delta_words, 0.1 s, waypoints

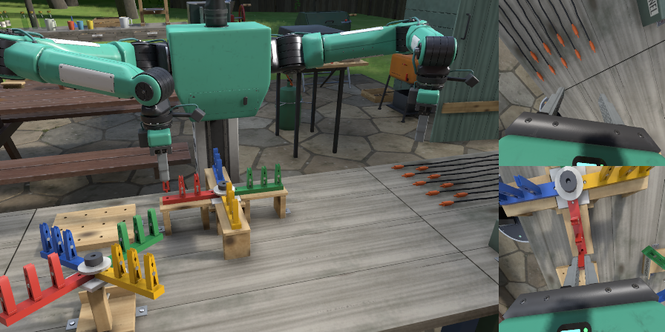R -207 409 791, 0 100 0, 24 0 -97, 11. L 452 371 942, 0 100 0, -42 0 -91, 68. Base. Camera 566, -1 44 90, 100 1 0

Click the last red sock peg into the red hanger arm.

R down 15 near 1 tipaway 0 close 11 L right 0 B500500500
